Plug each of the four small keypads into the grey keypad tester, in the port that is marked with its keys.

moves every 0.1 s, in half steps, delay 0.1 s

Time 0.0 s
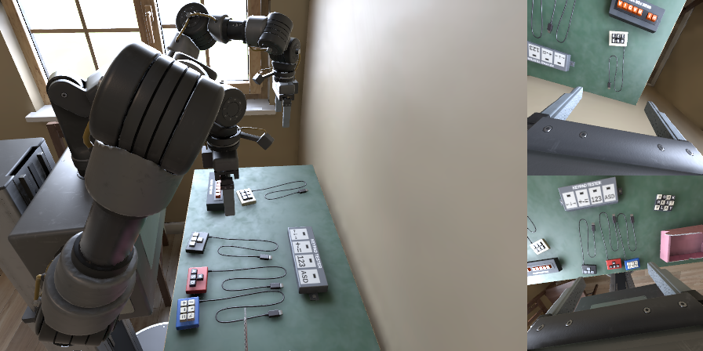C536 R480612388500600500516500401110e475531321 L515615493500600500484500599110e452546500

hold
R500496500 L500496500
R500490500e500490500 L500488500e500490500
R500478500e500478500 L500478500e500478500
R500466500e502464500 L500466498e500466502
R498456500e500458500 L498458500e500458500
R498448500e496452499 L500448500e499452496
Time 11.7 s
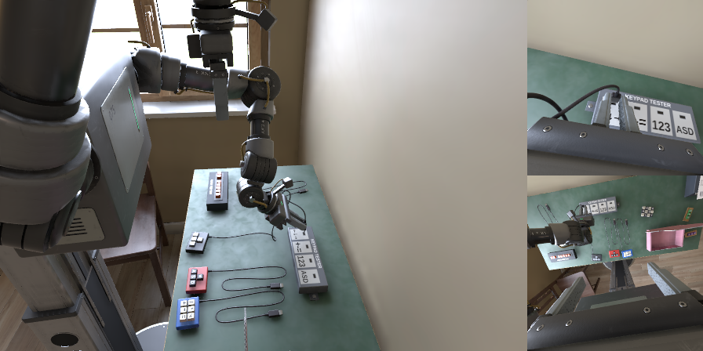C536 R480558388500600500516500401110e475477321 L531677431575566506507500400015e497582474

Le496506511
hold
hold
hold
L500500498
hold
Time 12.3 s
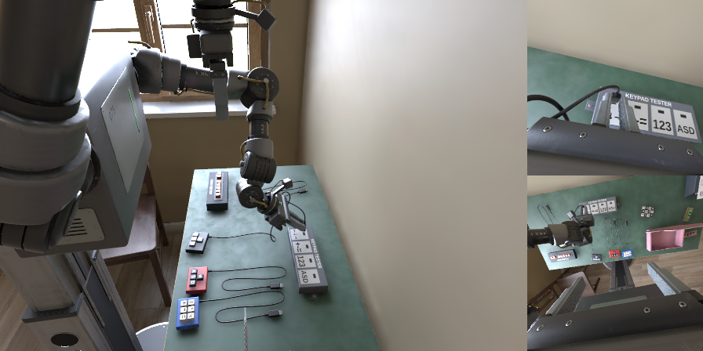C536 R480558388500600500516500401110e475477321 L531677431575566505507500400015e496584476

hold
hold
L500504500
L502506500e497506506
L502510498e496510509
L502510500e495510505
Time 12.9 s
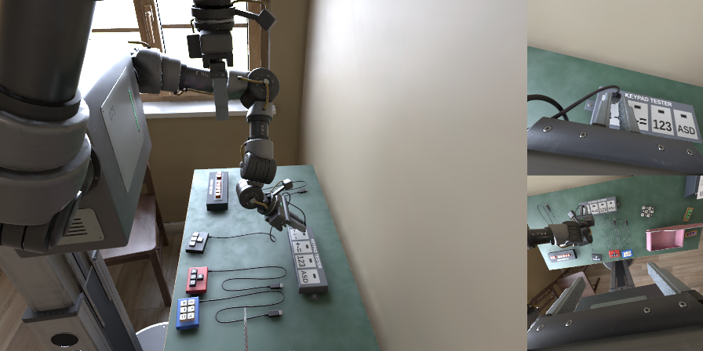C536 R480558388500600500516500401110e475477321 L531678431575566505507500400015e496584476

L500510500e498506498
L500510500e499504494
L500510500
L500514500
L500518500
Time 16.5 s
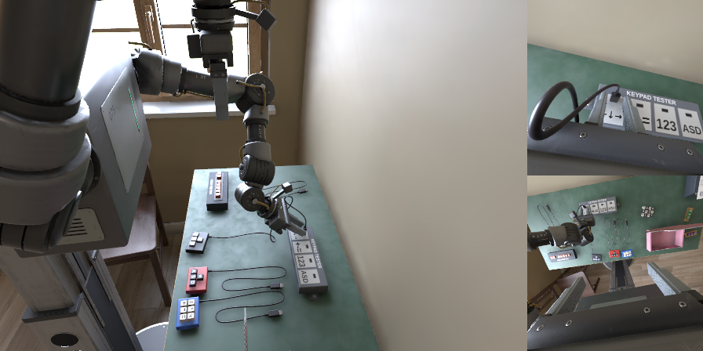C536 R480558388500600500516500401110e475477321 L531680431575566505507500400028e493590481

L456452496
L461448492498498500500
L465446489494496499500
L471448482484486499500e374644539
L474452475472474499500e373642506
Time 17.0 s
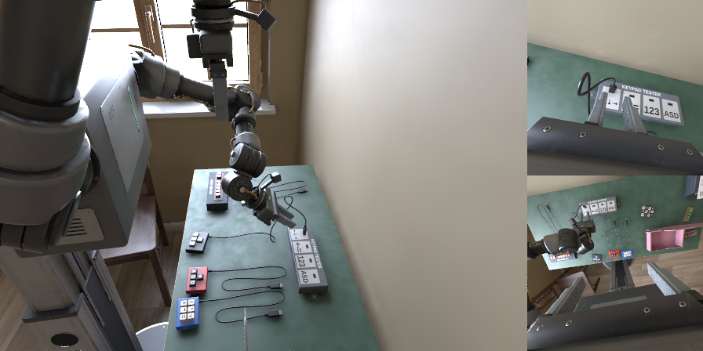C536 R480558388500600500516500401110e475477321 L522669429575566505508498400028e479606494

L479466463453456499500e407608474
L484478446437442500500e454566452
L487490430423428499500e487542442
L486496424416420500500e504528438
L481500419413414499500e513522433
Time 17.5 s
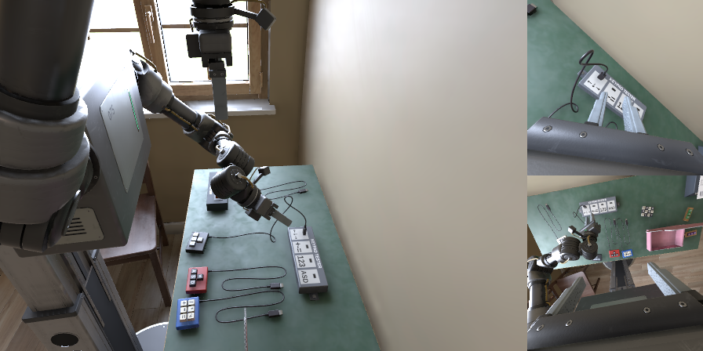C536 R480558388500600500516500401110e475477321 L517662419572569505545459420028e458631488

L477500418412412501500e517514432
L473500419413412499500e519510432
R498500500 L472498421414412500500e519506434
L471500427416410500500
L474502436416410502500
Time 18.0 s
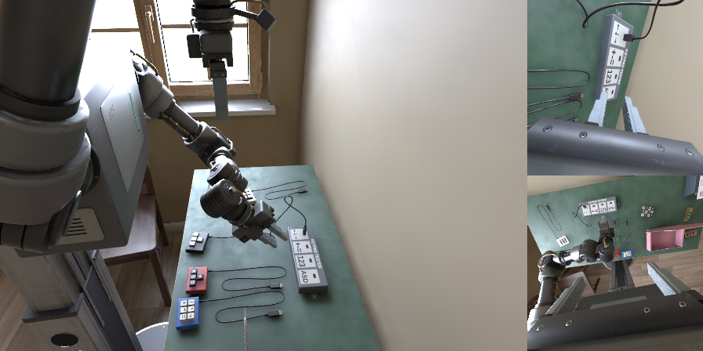C536 R480558388500600500516500401110e475477321 L511662399568573505572432514028e462635471

L478510447416408502500
L481520460420408501500
L487534475426414502500
L492546490435422502500
L496554497449438500500
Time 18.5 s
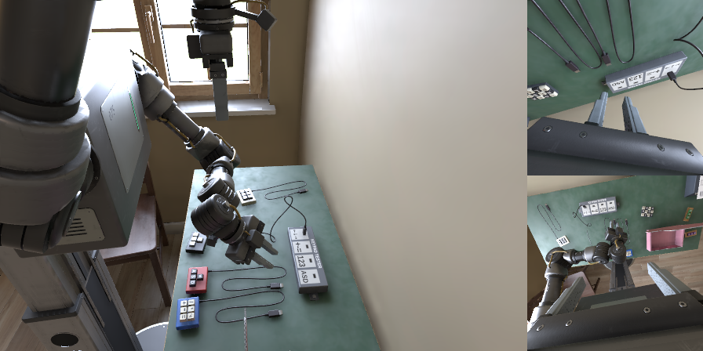C536 R480558388500600500516500401110e475477321 L506666387564577505527472592028e466635461

L500556500465456501500
L500550500480474500500
L500542500490488500500
L498526500
L500514500
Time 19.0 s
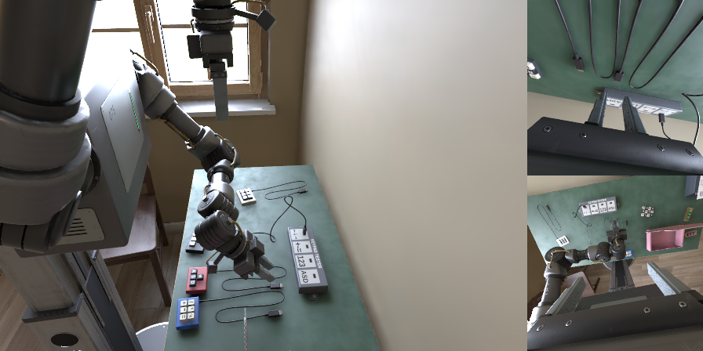C536 R480558388500600500516500401110e475477321 L506678386562578505493499600028e466634461

hold
L500500500
hold
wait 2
L502508502496500501496
L504516503490500500500
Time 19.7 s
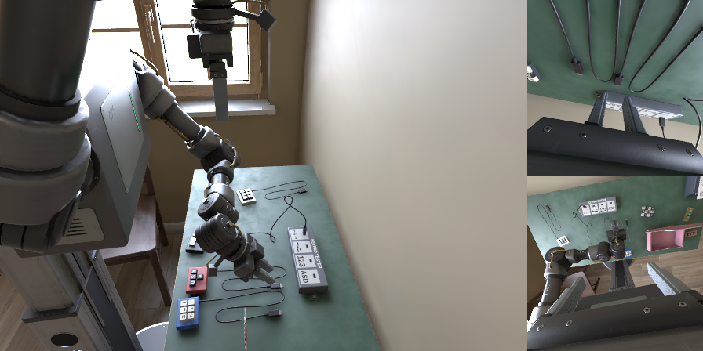C536 R480558388500600500516500401110e475477321 L506680386562579505493500600028e466634461

L507524503486500499500
L509526504484500499500
L507530503486500499500
L504530503
L502526502496500499500
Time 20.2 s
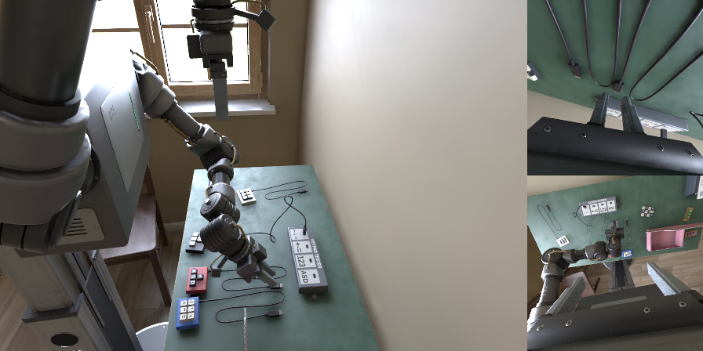C536 R480558388500600500516500401110e475477321 L507686387562579496493510599024e465634466

L502522500
L500516500
L498510500
L499504506
L498502510
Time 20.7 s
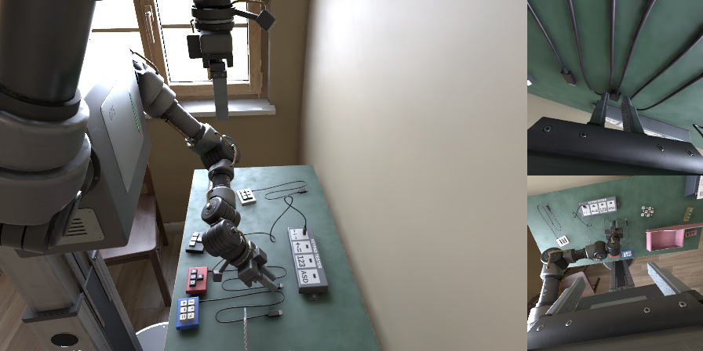C536 R480558388500600500516500401110e475477321 L508690387562578495493512599024e466634466

L499500514
L497500514
L500500512506500501500
L499502506512500500500
L500502500516500501500
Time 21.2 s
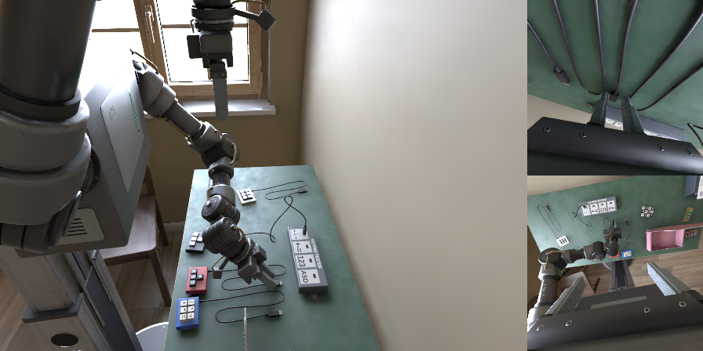C536 R480558388500600500516500401110e475477321 L507691390562578496493511599024e465633469

L498502498516500501500
L500502500512500500500
L500502500
L500500500502500500500
hold
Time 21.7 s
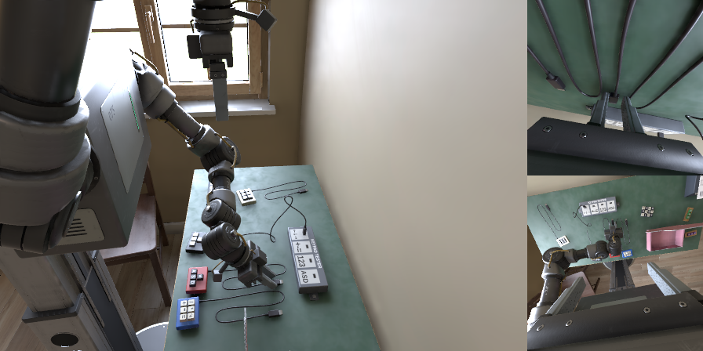C536 R480558388500600500516500401110e475477321 L507691390562579504493500600024e466634464

L500500500
hold
hold
L500500500500500500476
hold
hold
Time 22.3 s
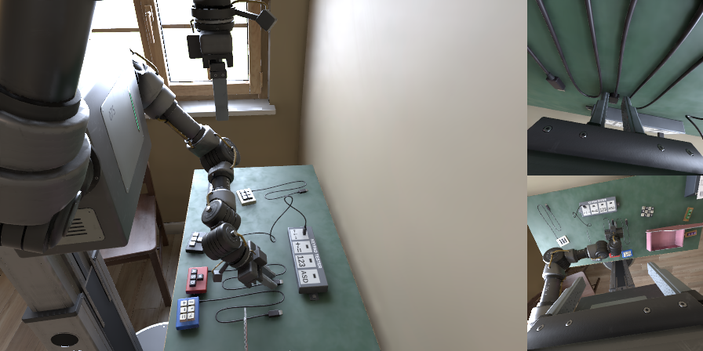C536 R480558388500600500516500401110e475477321 L507691390561579504493500600024e466634464

hold
hold
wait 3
L500486500
L500468500
L502444502506506499500
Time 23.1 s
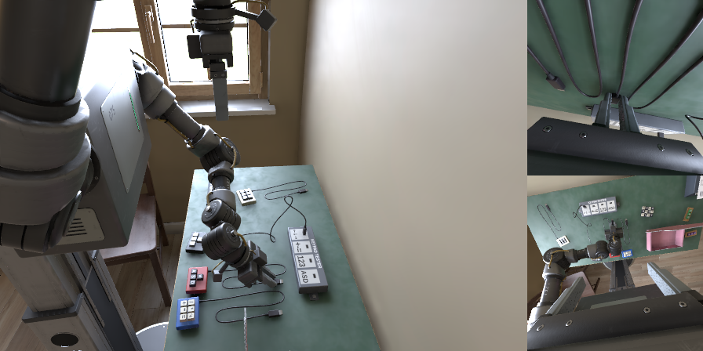C536 R480558388500600500516500401110e475477321 L507691390561579504493500600015e466634464

L503426505515516499500
L509412506527534497500
L515408509541550498500
L522416514558568497500e488510500
L530428516570580497500e486512497
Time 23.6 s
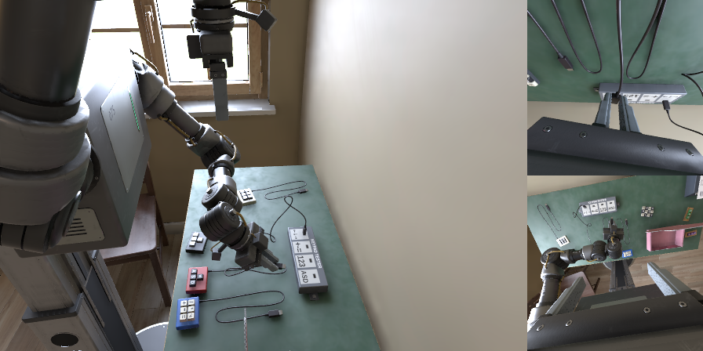C536 R480558388500600500516500401110e475477321 L509673391563577504514483598015e465634466

L536450515578588497500
L540468512582590496500
L543482508586590496500
L546486505586588496500
L547488501586586498500
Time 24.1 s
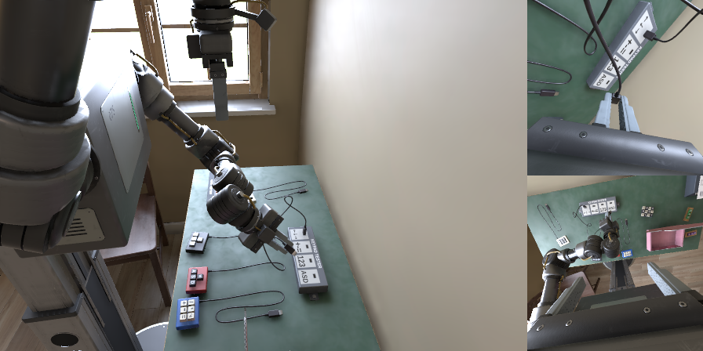C536 R480558388500600500516500401110e475477321 L518661395569572505566434536015e465635466

L547486499588586497500
L542488494590584499500
L541492490590582497500
L535504486590580499500
L532518484588576499500
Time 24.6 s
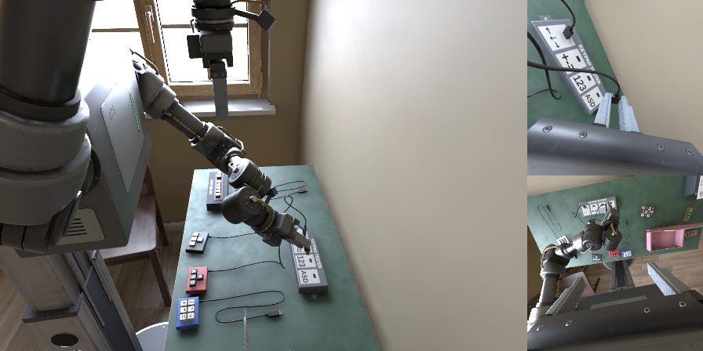C536 R480558388500600500516500401110e475477321 L529658394574567506555444438015e472630462

L523536484573562500500
L519548487559548499500
L512556492541532500500
L505556495526520501500
L500552500512510500500
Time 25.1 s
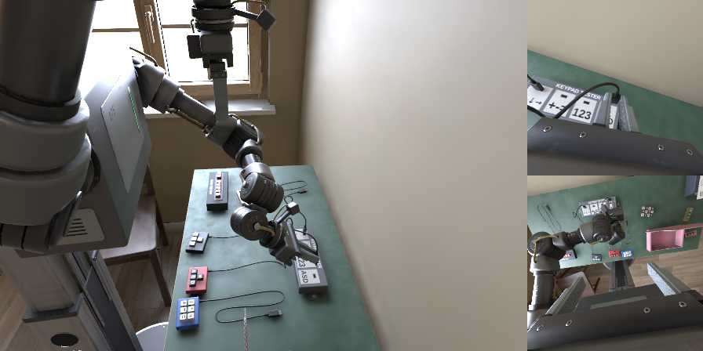C536 R480558388500600500516500401110e475477321 L535667391579562506512495401015e486614456

L500544500
L500530502
L500518500
hold
hold
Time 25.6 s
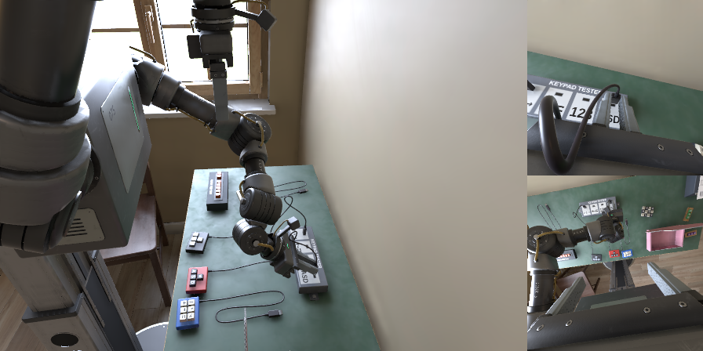C536 R480558388500600500516500401110e475477321 L535677391579561506508500400015e490609452

hold
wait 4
L500504500
L500506500
L500508500
L500508500
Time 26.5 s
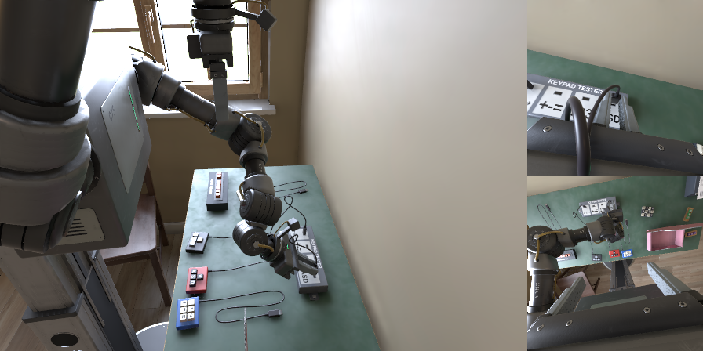C536 R480558388500600500516500401110e475477321 L535678391579561506508500400015e490608451

L500510500
L500510500
L500510500
L500514500
L500518500500500502500
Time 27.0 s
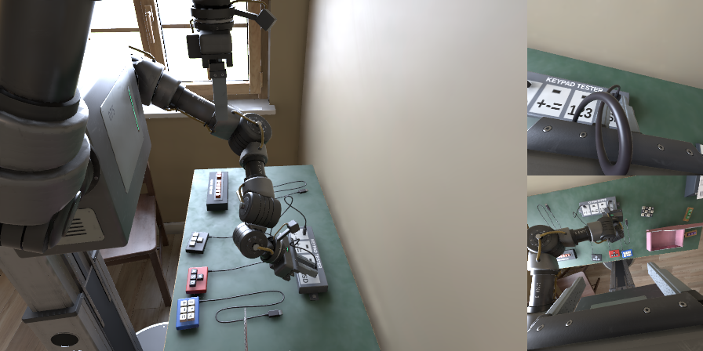C536 R480558388500600500516500401110e475477321 L535679391579561506508500400015e490608450

L500522500
L500526500
L500526500
hold
hold
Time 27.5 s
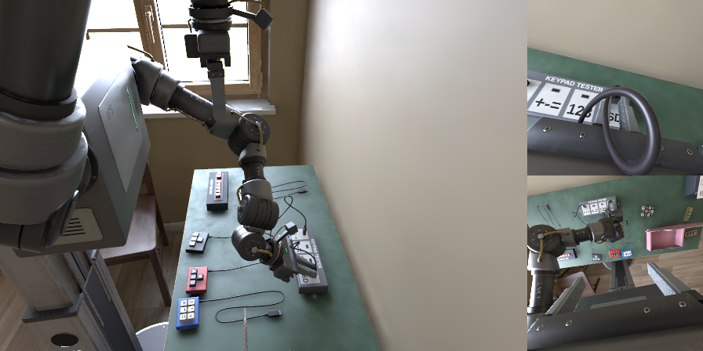C536 R479558388500600500516500401110e475477321 L535680391580559507508500400015e490607449

hold
hold
hold
L500522500
L500526500
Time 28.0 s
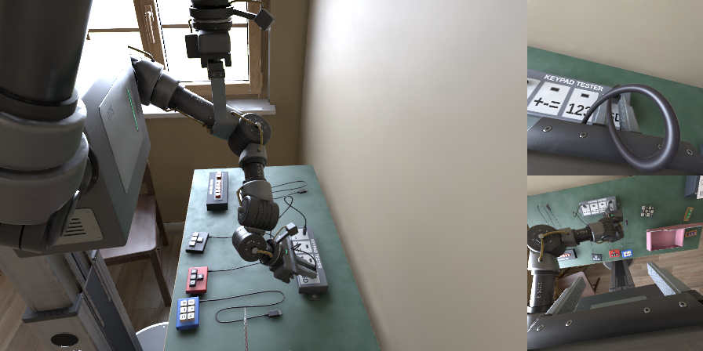C536 R479558388500600500516500401110e475477321 L535681391580560506508500400015e490607449

L500530500
L500534500
hold
L500532500
L500520500
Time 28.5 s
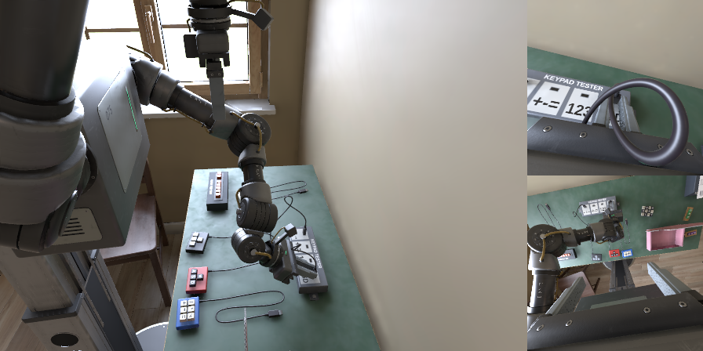C536 R479558388500600500516500401110e475477321 L535682391581558507509500400015e490607448

L500508500
L500500500
L500494500
hold
L498494500
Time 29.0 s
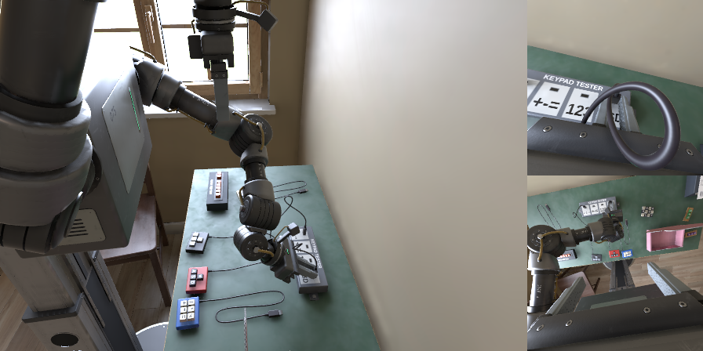C536 R480558388500600500516500401110e475478321 L535681391579562506508500400015e490608450

hold
hold
L498494500500500498513
hold
hold
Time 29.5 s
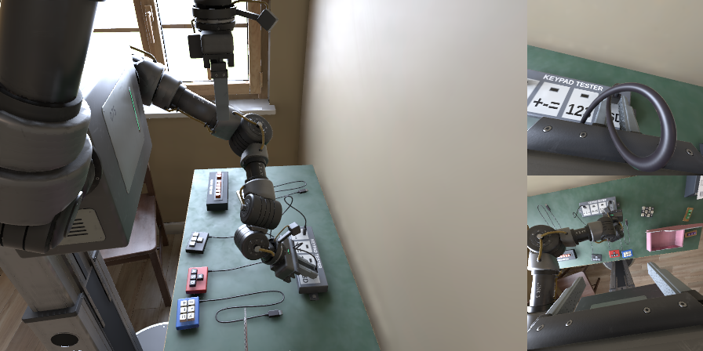C536 R480558388500600500516500401110e475477321 L535681391578562506508500400015e490608450

L496500501
L498500502
L490494500
L476484497
L458470496
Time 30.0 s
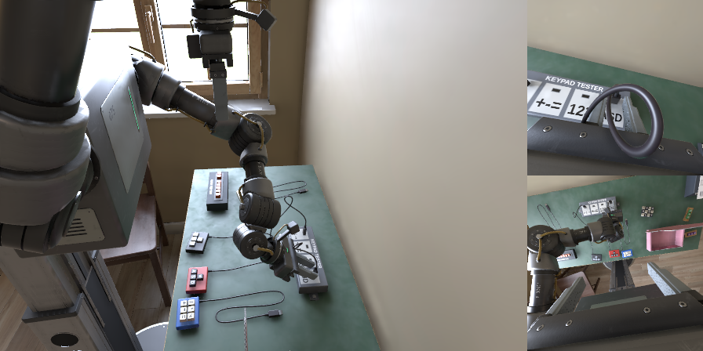C536 R480558388500600500516500401110e475477321 L535680391579561506508500400028e490608451

L446460496
L440454494
L442454493
L453462491496496499500
L466472487490490500500
